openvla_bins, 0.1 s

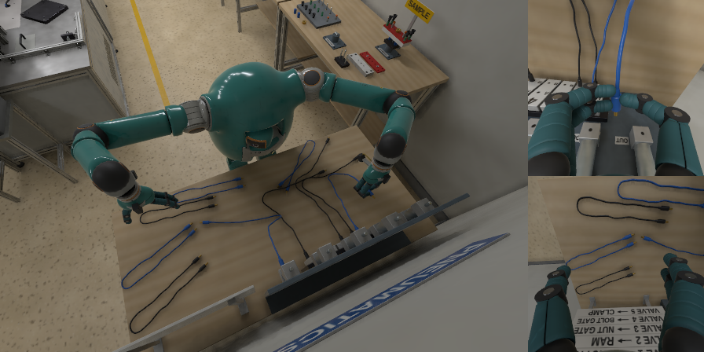R -351 111 747, -2 47 88, 92 -34 20, 126, tips 0 -75 146, 12 74 147, -12 74 147. L 370 54 851, 7 59 80, 88 -41 23, 5, tips 0 13 130, 12 -8 130, -12 -11 131. Base. Camera 974, 2 -47 -88

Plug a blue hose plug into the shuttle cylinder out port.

128 128 128 128 128 128 255 128 128 128 128 128 128 128 128 128 124 140 124 128 129 133 0 128 128 128 128 128 128 128 128 128 128 128 128
